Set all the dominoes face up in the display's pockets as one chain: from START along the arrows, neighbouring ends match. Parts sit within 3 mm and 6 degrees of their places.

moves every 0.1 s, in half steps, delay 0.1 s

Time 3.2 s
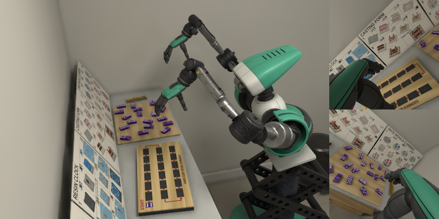C527 R508667719499600500401499489096t515488623i521606624m504606625r487607622l472604602e578683751 L497680598500600500600500509096t515512623i521394624m504394625r487393622l472396602e564670536

hold
R502494500 L502494500
R504482500e492494498 L504482500e490502504
R506466498500500502500e488482497 L506466500500500502500e486498507
R506454498e492468498 L506452500e490486510
R506446500e492458494 L506446500e493476514
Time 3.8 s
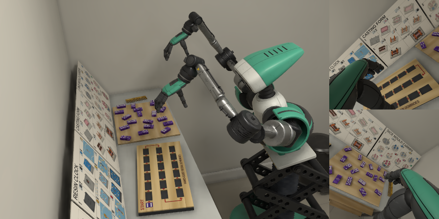C527 R508662719498600500401498490096t515488623i521606624m504606625r487607622l472604602e576681751 L498675598499600500600501509096t515512623i521394624m504394625r487393622l472396602e562669537

R504442500e490454492 L504442500e495470518
R500446500e492454492 L498448500e497468516
R498454498e500456496 L498454500e501466512
R498454498e502456496 L498454498e504464510
R500454500e502456496 L500454500e504464510
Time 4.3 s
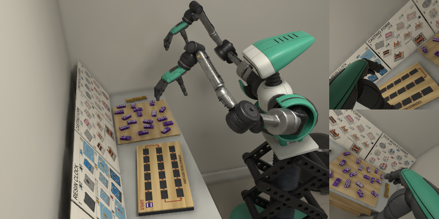C527 R509648719499600500401499490096t515488623i521606624m504606625r487607622l472604602e575669749 L498661598499600500600501509096t515512623i521394624m504394625r487393622l472396602e562662541

R500454500e500456494 L500454500e503464512
R498458500e498460494 L500458500e503468512
R498462498e498466494 L498464500e502470510
R498462500e498466494 L498464500e502472510
R498464500e496468494 L498466500e502474510
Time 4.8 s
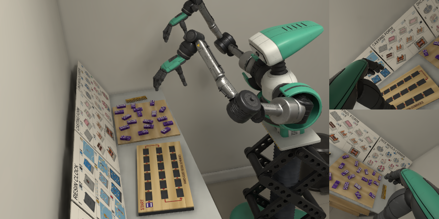C527 R509637719499600500401499490096t515488623i521606624m504606625r487607622l472604602e575658747 L498650598500600500600501509096t515512623i521394624m504394625r487393622l472396602e563653544

R498466498e494468494 L500466500e499476512
R498464498e494468494 L498464500e499476514
R498470500e496470496 L498470500500500498500e499478512
R496482500500498498500e492484494 L496484498e497492512
Re490498494 Le492508508
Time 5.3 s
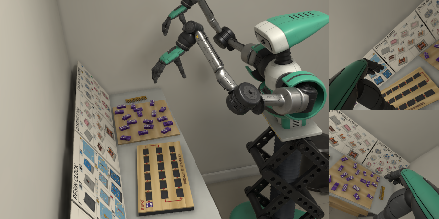C527 R508629719499600500401499490096t515488623i521606624m504606625r487607622l472604602e573650746 L498641598500600500600500509096t515512623i521394624m504394625r487393622l472396602e563646547

L498504500
hold
hold
hold
B501501501
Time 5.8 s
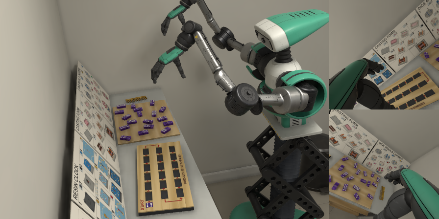C527 R508629719500600500401500489096t515488623i521606624m504606625r487607622l472604602e572650745 L497642598500600500600500509096t515512623i521394624m504394625r487393622l472396602e562648548

B504504506
R498500498 B510509515
B517515525
B523521535
B528527543
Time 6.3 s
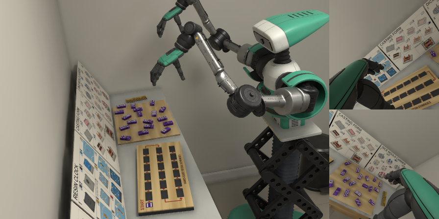C527 R500629709499600499401499484096t515488623i521606624m504606625r487607622l472604602e565650739 L496641587500600499599500514096t515512623i521394624m504394625r487393622l472396602e562647542

B532531549
B535534554
B537536558
B538538560
B538538559
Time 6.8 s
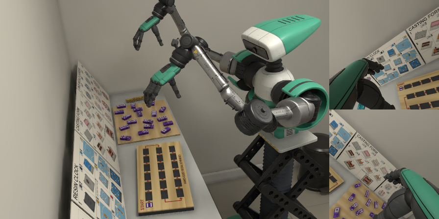C527 R473629663500600500406499466096t515488623i521606624m504606625r487607622l472604602e533650707 L491641543500600499595500532096t515512623i521394624m504394625r487393622l472396602e565647513

B536536557
B534533553
B530529547
B526525540
B521519532
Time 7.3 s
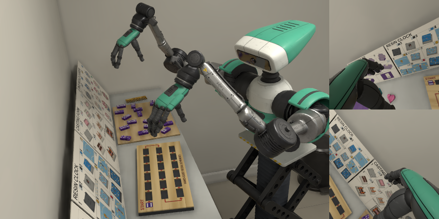C527 R455629613500600500414500449096t515488623i521606624m504606625r487607622l472604602e505650667 L496642499500600500587500550096t515512623i521394624m504394625r487393622l472396602e574647483

B515513522
B508507511
hold
hold
hold
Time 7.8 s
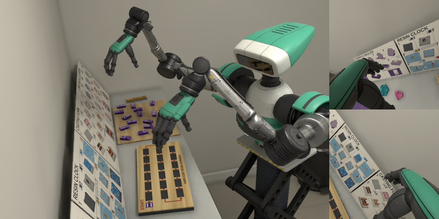C527 R452629599500600500417500444096t515488623i521606624m504606625r487607622l472604602e497650651 L499642486500600500584500554096t515512623i521394624m504394625r487393622l472396602e579647472

hold
hold
hold
hold
hold
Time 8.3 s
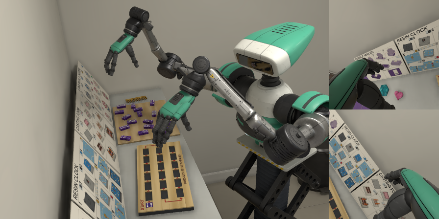C527 R452629599500600500417500445096t515488623i521606624m504606625r487607622l472604602e497650652 L499642487500600500584500554096t515512623i521394624m504394625r487393622l472396602e579647473

hold
Rr500498500
Ri501500500m501500500r500475500l501490505
Ri502500500m502500500r501445484l504460505
Rr502440459l507438484
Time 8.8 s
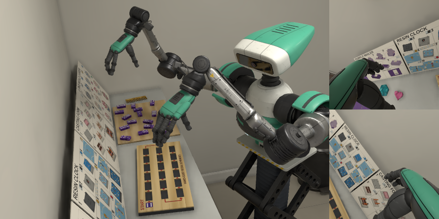C527 R452629599500600500417500445096t515488623i522605624m504606625r487592622l472599605e497650652 L499641487500600500584500554096t515512623i521394624m504394625r487393622l472396602e579647473

Ri502500500r502461446l506447457
Rr502486464l503474456
Rr501498487l500497472
Rr500500498l500500493
R500502502t500503501i500494501m500497500r500501496l500501496 L502500500
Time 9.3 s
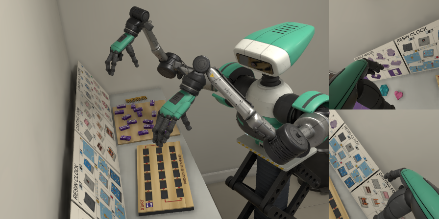C527 R452629599500600500417499445096t515488623i524605624m506606625r490539570l478538562e497650652 L499641487500600500584500554096t515512623i521394624m504394625r487393622l472396602e579647473

R498512510500506500500t500509501i500488501m500491500e507504516 L510500496
R495526520500512500500t500511501i500486501m500488500e516508535 L520498495e521496485
R492544534500520500500t500512500i500488500m500488500e524518549 L532498492e535490478
R490560544500528500500t500511500i500489500m500488500l501500500 L543496488e547486472
R487576555498534500500t500512500i500489500m500488500 L553500485500500500500e558486469
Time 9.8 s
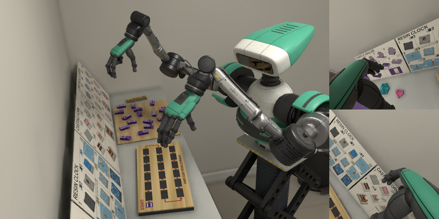C527 R451635604500600500411500454075t515501624i524589626m506593625r490540566l478539560e500652658 L503642486500600500584500554096t515512623i521394624m504394625r487393622l472396602e583646470

R485584561498538500500t500514500i500489500m500488500 L557496483e568480469
R483590565500540500500t500512500i500490500m501488500 L559498481e571482471
R483590565500542500500t500510500i500495500m501490500 L561498481500500500500e573482476
R483590565500542500500t500503500i500496500m500495500 L561500483e571486479
R485590563500542500500t500502500m500497500 L561498483
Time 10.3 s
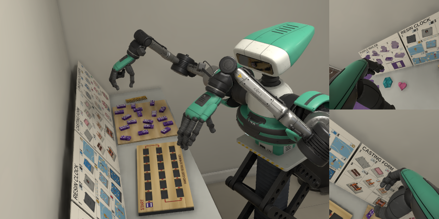C527 R446658620499600499401499487042t515518624i524575626m507575625r490540566l479539560e513659675 L518642481500600499584501554096t515512623i521394624m504394625r487393622l472396602e599642463

R483588565500542502500i500497500 L559498481500500502500
R483590565500542500500t500508499i499495499m500495499r500500498l500500498 L559500481
R483590565500540500500t500501500i500499500m500499500r500500499l500500499 L559498481
R485590563500540500500i500502500m500501500 L561498481
R485588565502542502500t500498500r500500501l500500501 L561498481
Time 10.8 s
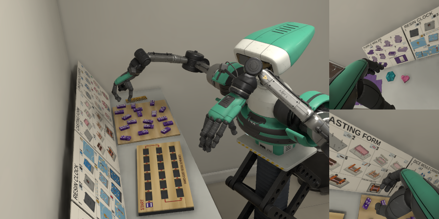C527 R442681636499600500403499524034t515522624i523571625m506572625r490540565l479539559e526659685 L533641476498600499584502554096t515512623i521394624m504394625r487393622l472396602e614644458

R483588565502542502500t500499500m500501500 L561500483
R483590563502542500500 L559500481
R483590563500542500500 L559500481500500500500
R483590563502542500500 L559498481
R483588565502540502500 L559498483
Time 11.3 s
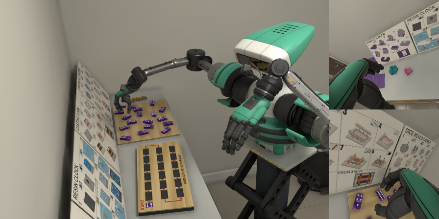C527 R437704653498600500418499558038t515520624i524573625m506573625r490540566l479539560e530658686 L549642472498600499584502554096t515512623i521394624m504394625r487393622l472396602e628648457

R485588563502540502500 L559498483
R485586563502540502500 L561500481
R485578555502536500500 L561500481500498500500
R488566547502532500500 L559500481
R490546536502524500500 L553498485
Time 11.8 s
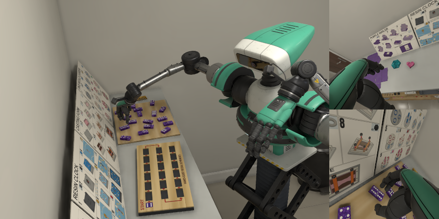C527 R433726668499600502442498582038t515520624i524573625m506573625r490540566l479539560e525660684 L564642467498600499583503555096t515512623i521394624m504394625r487393622l472396602e642652459

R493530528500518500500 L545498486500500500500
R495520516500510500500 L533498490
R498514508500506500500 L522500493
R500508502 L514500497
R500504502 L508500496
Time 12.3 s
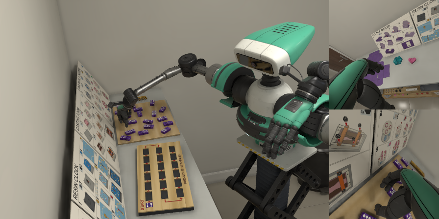C527 R432732674499600502453498588038t515520624i524573625m506573625r490540566l479539560e521663682 L573641464497600499584503555096t515512623i521394624m504394625r487393622l472396602e651654462

hold
hold
R502498496
R511486483502498502500
R524478467
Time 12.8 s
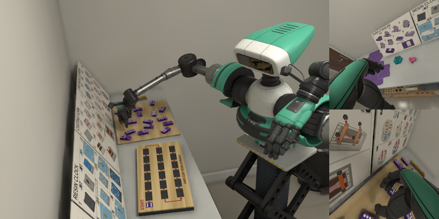C527 R432733673499600502453498588038t515520624i524573625m506573625r490540566l479539560e521663682 L574641464498600499583503555096t515512623i521394624m504394625r487393622l472396602e652655462

R532486454500496500500
R539502448500496498500
R530510457500496498500
R519512473
R509510486
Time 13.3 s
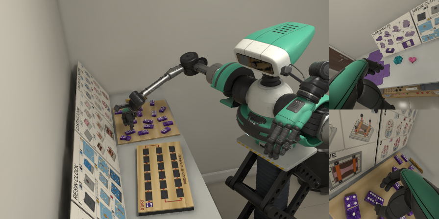C527 R440731662498600503450496586038t515520624i524573625m506573625r490540566l479539560e523661683 L574641464498600499583503555096t515512623i521394624m504394625r487393622l472396602e652655462

R504508496
hold
hold
R500498500
hold
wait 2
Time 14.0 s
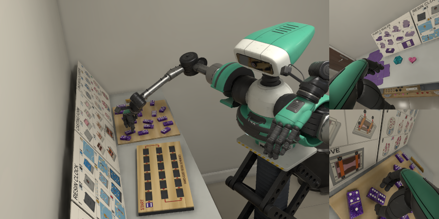C527 R440733661499600503450497586038t515520624i524573625m506573625r490540566l479539560e523661683 L574641464498600499583503555096t515512623i521394624m504394625r487393622l472396602e652655462

R496504502
R494508504
R494512504
R496512504
R498516502
R500520500
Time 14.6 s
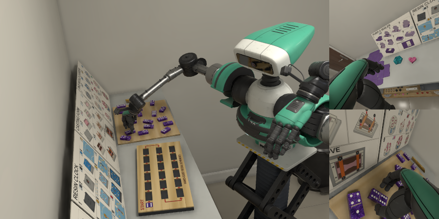C527 R439735662499600503450497586038t515520624i524573625m506573625r490540566l479539560e522662682 L574641464498600499583503555096t515512623i521394624m504394625r487393622l472396602e652655462

R500520500
R500516500
hold
R502506500
R502506500500500500500
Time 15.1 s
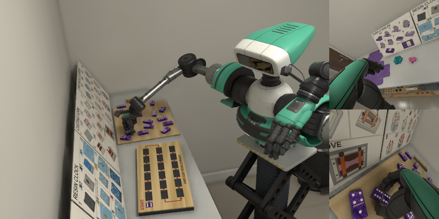C527 R439738662498600503450497586038t515521624i524573625m506573625r490540566l479539560e521663682 L574641464498600499583503555096t515512623i521394624m504394625r487393622l472396602e652655462

hold
hold
R500502500t500499501
R500498500
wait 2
Rt500499500
hold
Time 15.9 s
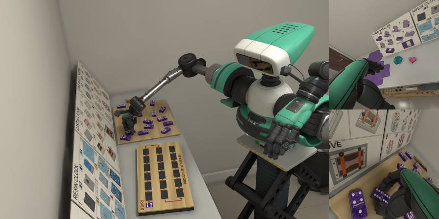C527 R439738662498600502450497586038t515520625i524573625m506573625r490540566l479539560e521663682 L574641464498600499583503555096t515512623i521394624m504394625r487393622l472396602e652655462

Rt500504500i500497500m500497500
Rt500506500i500491500m500492500
Ri500490500m500490500
Rt500506500i500494500m500495500
R500500500t500506500i500496500m500496500
Rt500506498i500497499m500498499
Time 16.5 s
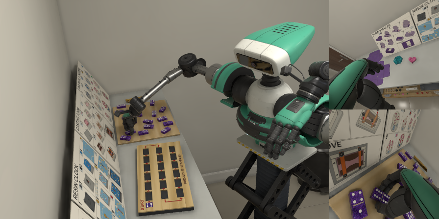C527 R439738662498600502450497586024t515525625i524564626m506565625r490540566l479539560e521663682 L574641464498600499583503555096t515512623i521394624m504394625r487393622l472396602e652655462

R500500500t501517495i499491497m499492497r500500498l500500498
Rt502525491i498487496m499488495r500500497l501500497
R500496500t502522493i498489497m499489496
R500482500i498488497r500500497l501501497
R500468498t502520494i498489496r500500497
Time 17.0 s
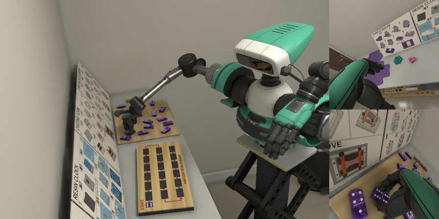C527 R439738662498600503450497586020t515528624i524563625m506564625r490540564l479539557e521663682 L574641464498600499583503555096t515512623i521394624m504394625r487393622l472396602e652655462

R503462484500496500500t502519494m500491496l500500498
R508464466500490500500t502517495i499491497m500492497r500500497l500500498
R513468443500484500500t502516496i499492498l500500498
R520474421500480500500r500501497l500501498
R525484397500476500500t502515496l500501498
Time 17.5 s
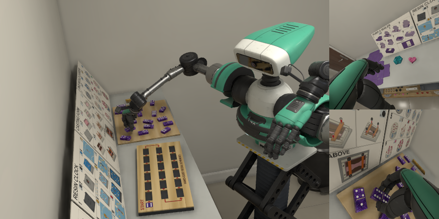C527 R441730656498600502444497583021t515527624i523563625m506563625r490540560l479540554e522661682 L574641464498600499583503555096t515512623i521394624m504394625r487393622l472396602e652655462

R528492385500472500500m500493498r500501498
R528500377502468498500t501514496
R528500377502468498500i499493498m500494498r499501499l500501499
R528500377502470498500t501513497r499501499
R530500377500470498500e454524456
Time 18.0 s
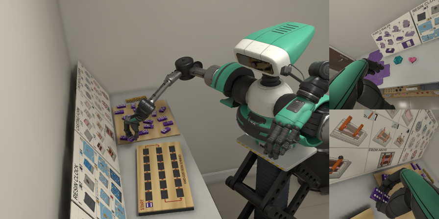C527 R447728627498600503426496567021t515527624i523563626m506563625r490541557l478541552e515666677 L574641464498600499583503555096t515512623i521394624m504394625r487393622l472396602e652655462

R530498377500468500500r500501499
R528496377502468500500t501513497
R530500377504470500500
R528500377504470500500
R528500377502470500500e458524424
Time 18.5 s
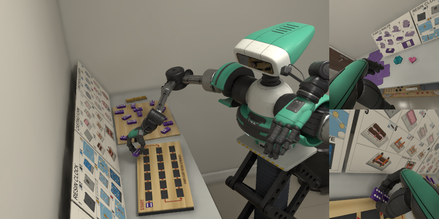C527 R455728595497600505410495544021t515527624i523563626m506563625r490543556l478542551e503673663 L574641464498600499583503555096t515512623i521394624m504394625r487393622l472396602e652655462

R530498377502468500500e460516414
R530498379504468502500
R530498379504470502500
R530500379504470502500
R530500379504470502500e485512403
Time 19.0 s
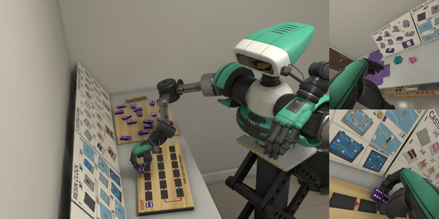C527 R462728564495600508402494518021t515527624i523563626m506563625r490543556l478542551e494679641 L574641464498600499583503555096t515512623i521394624m504394625r487393622l472396602e652655462

R527500391504472502500e490502411
R523500407504476502500
R517506429502482502500
R515514449502486502500
R508516468
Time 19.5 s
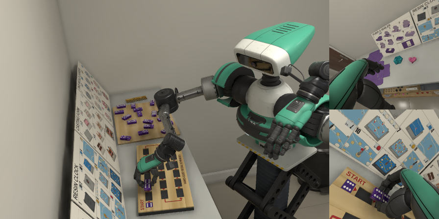C527 R468728538492599510400492496021t515527624i523563626m506563625r490543556l478542551e491680619 L574642464498600499583503555096t515512623i521394624m504394625r487393622l472396602e652655462

R503514482500494500500
R502510494
hold
R500502500t501512497i500494498
hold
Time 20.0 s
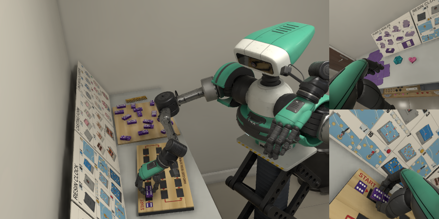C527 R469731533491599511401492491021t515527624i523563626m506563625r490543556l478542551e492682615 L574641464498600499583503555096t515512623i521394624m504394625r487393622l472396602e652655462

R500500500
hold
hold
R498502500502504502500
R496506500
R496510500502504502500
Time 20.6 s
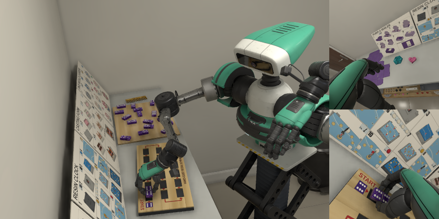C527 R469732533491599511401492492021t515527624i524563625m507563625r490543556l478542551e492682615 L574641464498600499583503555096t515512623i521394624m504394625r487393622l472396602e652655462

R498510500
R500510500
R500508500
R500506500
R502502498
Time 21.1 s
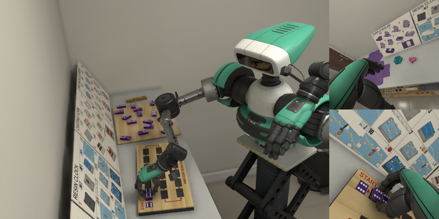C527 R468734533490599512401491494021t515527624i524563625m507563625r490543556l478542551e492683614 L574641464498600499583503555096t515512623i521394624m504394625r487393622l472396602e652655462

R500502500494500498500
R500502502488500493500
R498504506484500491500
R498504506486500491500
R498504504490500494500t501513497i499493498m499493497
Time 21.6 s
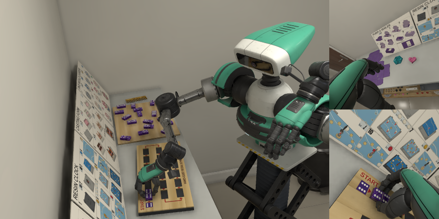C527 R468735533493600506400494494021t515527624i524563625m507563625r490543556l478542551e492684617 L574641464498600499583503555096t515512623i521394624m504394625r487393622l472396602e652655462

hold
R500502500500500500500
hold
Rt501511498i499495499m500495498
Rt500504499i500498499m500498499
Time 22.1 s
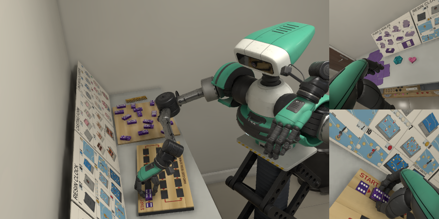C527 R468735533496600501400496494021t515527624i524563625m506563625r490543556l478542551e493685619 L574641464498600499583503555096t515512623i521394624m504394625r487393622l472396602e653655462

R500500500t500499500i500501500m500501500
Ri500501500m500501500
Rt500498500i500502500m500502500
Rt500497500i500502500m500502500
Rt500494500i500507500m500507500r500499501l500499501
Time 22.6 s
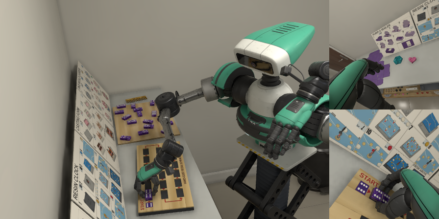C527 R468735533496600502400496494024t515526624i524565626m506565626r490543556l478542551e492685619 L574641464498600499583503555096t515512623i521394624m504394625r487393622l472396602e652655462

R502496502t500493500r500497503
R500490502t500493500r500498506l501498505e496490500
R500476500t500498500r500499504l501499503e494484500
R500466502t500502500r500500503l500499503
R497466516i499500500r500500502l501498503
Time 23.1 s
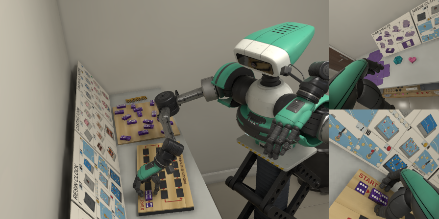C527 R468733533496600502400496494039t515518624i524572626m506572626r490540561l479540555e492683619 L574642464498600499583503555096t515512623i521394624m504394625r487393622l472396602e652655462

R494474536r500500502
R489486564r500500502
R488494588r500500502l500500501
R485500611500502498500r500500502
R484500625r500500502l500501501e526476623
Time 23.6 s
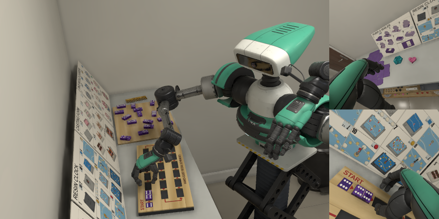C527 R467728545495600502400496494036t515521624i523572626m506572626r490540564l479538558e492680631 L574642464498600499583503555096t515512623i521394624m504394625r487393622l472396602e652655462

R483502633500502498500e540468630
R485500633l500501501e552464625
R487500634500502498500e564460619
R489500634
R489500634498502498500
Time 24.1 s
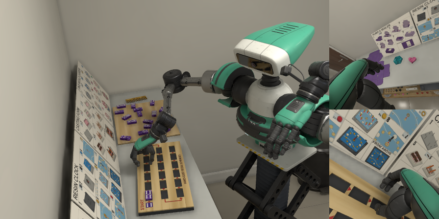C527 R463728578496600501400496495036t515521624i523572626m506572626r490540566l479539559e503673663 L574641464498600499583503555096t515512623i521394624m504394625r487393622l472396602e652655462

R489500634
R491500634
R491500634500502500500
R493500634
R493500636498502500500e602456539
